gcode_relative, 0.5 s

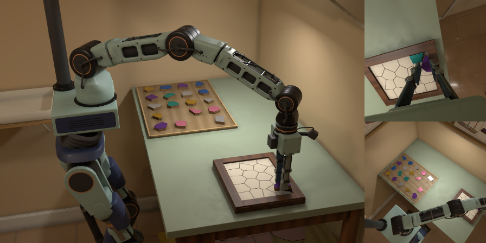R 578 -396 71, 0 0 -100, -1 -100 0, 29. Base. Camera 61 -1492 907, 16 87 -47, 98 -20 -3

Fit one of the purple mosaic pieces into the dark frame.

G91 G1 X5.3 Y-0.3 Z-12.7 A0.0 B0.0 C0.0 S23.0
